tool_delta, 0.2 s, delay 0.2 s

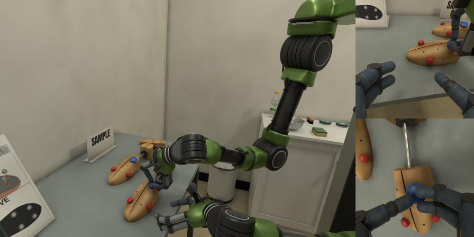R -65 472 676, -30 92 24, 86 37 -34, 2, tips 0 -10 129, 12 9 131, -12 9 131. L -6 460 525, -79 42 45, 50 1 87, 59, tips 0 39 145, 12 -37 146, -12 -37 146. Base. Camera 543, 2 32 95, 100 -5 0

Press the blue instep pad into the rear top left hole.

R500501520500500500501t500499501i500500500m500500501 L500500500500500500501t500500500i500500500m500500500 B500500500
